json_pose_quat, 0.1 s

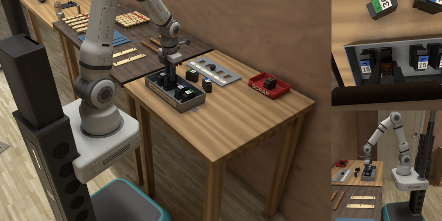R 438 0 66, 0 0 -100, -18 -98 0, 24. Base. Camera -425 -845 790, 56 57 -60, 70 -71 -3
{"arm": {"position": [0.438, 0.000, 0.066], "rotation": [0.001, -0.996, 0.089, 0.002], "gripper": 0.024}, "base": [0.000, 0.000, 0.000]}

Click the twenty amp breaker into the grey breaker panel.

{"arm": {"position": [0.438, 0.000, 0.059], "gripper": 0.000}}
